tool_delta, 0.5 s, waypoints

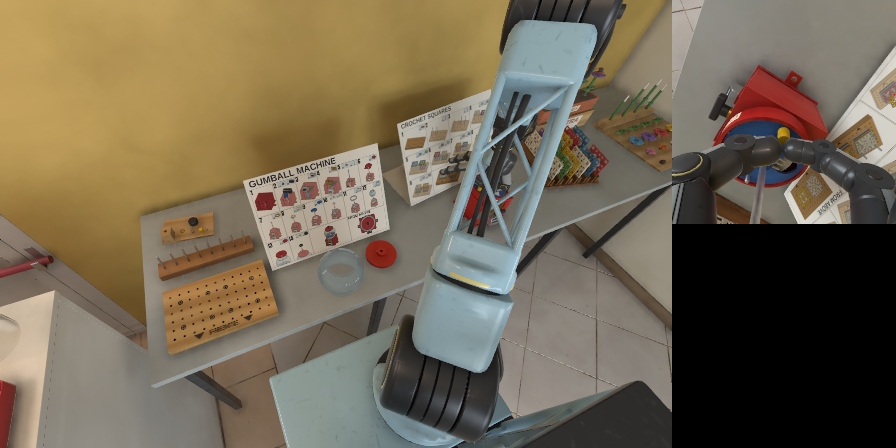R 474 774 747, 7 99 11, -79 -1 61, 0, tips 0 -14 158, 30 124 157, 0 9 160, -30 124 157. Base. Camera 920, 0 80 60, 100 0 0

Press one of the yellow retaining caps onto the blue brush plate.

R500500504t500503499i500491507m500494498r500491507 B500500500
